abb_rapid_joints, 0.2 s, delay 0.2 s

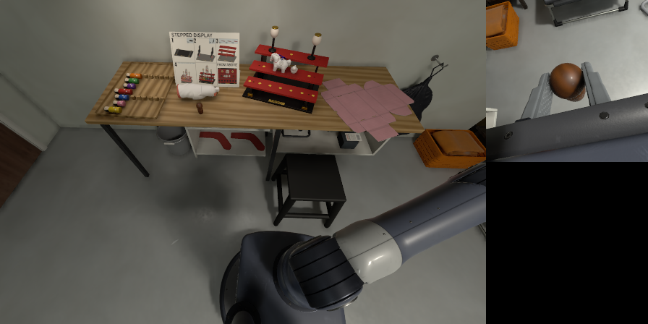R joints 62 81 34 -39 21 -131, 402 -736 144, 15 -75 -64, -98 -20 0, 38. Torso joints 573. Base. Head 6 57. Camera 11 160 825, 54 6 -84, 10 -99 0
MoveAbsJ [61.5,80.7,34.1,-39.4,21.0,-131.4], vmax, fine, tool0;
g_MoveTo 38.1;
Set_torso [572.6];
Set_base [0.0,0.0,0.0];
Set_head [6.0,57.0];

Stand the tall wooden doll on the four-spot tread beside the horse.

MoveAbsJ [61.5,80.7,34.0,-39.4,21.0,-131.4], vmax, fine, tool0;
g_MoveTo 0.8;
Set_base [-0.7,21.1,-0.4];
